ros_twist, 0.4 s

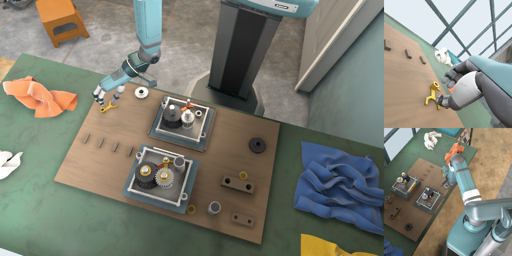R 547 -356 57, 37 -28 -88, 70 -54 47, 28, tips 15 25 125, 24 68 125, 6 68 125. Base. Camera 864 81 858, -38 -13 -92, -38 93 3

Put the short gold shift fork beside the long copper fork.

twist: {linear: {x: 0.019, y: 0.027, z: -0.029}, angular: {x: 0.00, y: 0.00, z: 0.06}}
gripper: {position: 0.028}
thumb: {thumb_x: 0.000, thumb_y: 0.000, thumb_z: 0.000}
index: {index_x: 0.000, index_y: 0.000, index_z: 0.000}
middle: {middle_x: 0.000, middle_y: 0.000, middle_z: 0.000}
cmd_vel: {linear: {x: 0.000, y: 0.000}, angular: {z: 0.000}}
